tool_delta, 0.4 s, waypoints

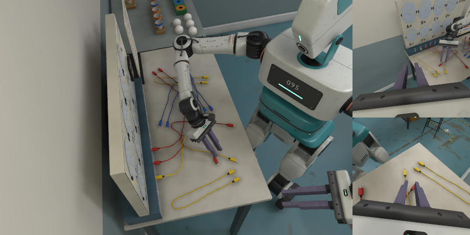R 100 1021 547, 45 82 -35, -62 0 -79, 24. L 266 780 251, -85 50 14, 17 0 99, 24. Base. Camera 1087, -6 81 59, 100 8 0

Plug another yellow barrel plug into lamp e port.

R518477522515500480500 L500500500500500500500 B500500500
